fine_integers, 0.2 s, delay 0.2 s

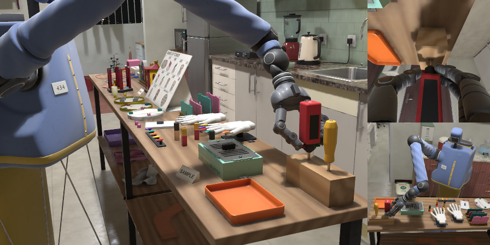R 970 -188 968, 35 -59 -73, 86 52 0, 32, tips 0 -27 175, 15 23 176, -15 33 178. Base. Camera 950 -1260 1300, -27 93 -25, 96 27 -4
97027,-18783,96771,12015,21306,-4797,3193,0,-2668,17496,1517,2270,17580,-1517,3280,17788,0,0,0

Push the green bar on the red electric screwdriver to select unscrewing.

97033,-18807,96719,12016,21313,-4798,3331,0,-2777,17581,1517,2473,17685,-1517,3046,17813,0,6,2
